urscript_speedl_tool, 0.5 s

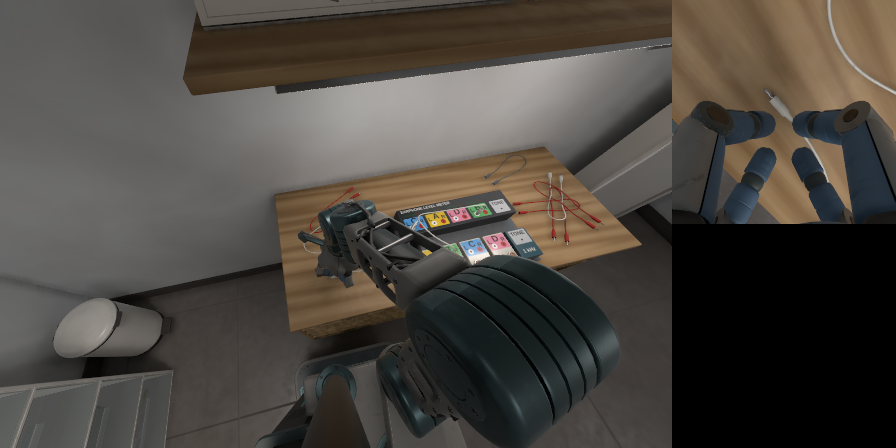R 9 624 211, -1 100 0, 92 1 40, 28, tips 0 -24 158, 24 0 157, 0 24 157, -24 0 157. Base. Head 78 60. Camera 698, 0 87 50, 100 0 0

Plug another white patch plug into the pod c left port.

speedl(in_tool([-0.001, -0.006, 0.041, -0.01, 0.00, 0.06]), a=5)
rq_move(210)
set_thumb([0.000, 0.000, 0.000])
set_index([0.000, 0.000, 0.000])
set_middle([0.000, 0.000, 0.000])
set_ring([0.000, 0.000, 0.000])
set_base([0.000, 0.000, 0.000])
set_head([0.00, 0.00])
